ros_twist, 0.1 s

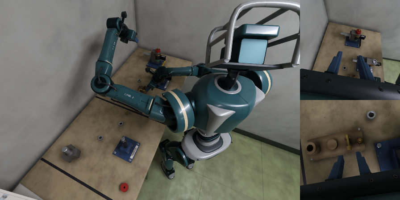R 431 171 67, 34 31 -89, 67 -74 0, 32. L 587 203 366, 46 -54 -71, -76 -64 -1, 40. Base. Camera -191 433 819, 55 -24 -80, -40 -92 0

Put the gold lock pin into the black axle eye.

right_twist: {linear: {x: 0.040, y: 0.030, z: -0.098}, angular: {x: 0.00, y: 0.00, z: 0.00}}
right_gripper: {position: 0.032}
left_twist: {linear: {x: 0.000, y: 0.000, z: 0.000}, angular: {x: 0.00, y: 0.00, z: 0.00}}
left_gripper: {position: 0.040}
cmd_vel: {linear: {x: 0.000, y: 0.000}, angular: {z: 0.00}}
